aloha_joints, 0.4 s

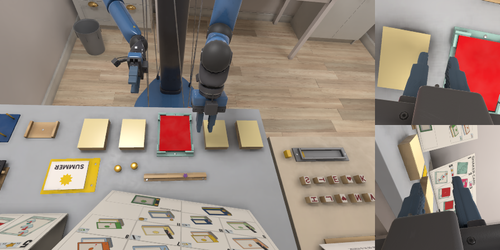R joints -30 -34 113 -108 -32 21, 420 -147 929, 100 0 0, 0 0 100, 40. L joints -16 20 102 -6 -100 14, 599 94 950, 39 0 -92, 0 -100 0, 26. Torso joints 682. Base. Camera 869 -24 1459, -47 11 -87, 4 99 10
[-0.276, 0.353, 1.777, -0.111, -1.740, 0.238, 0.28, -0.528, -0.587, 1.972, -1.884, -0.558, 0.367, 0.42, 0.682, 0.000, 0.000, 0.000]

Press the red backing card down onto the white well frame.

[-0.382, 0.495, 1.450, -0.153, -1.542, 0.358, 0.28, -0.527, -0.586, 1.971, -1.886, -0.556, 0.369, 0.42, 0.682, 0.000, 0.000, 0.000]
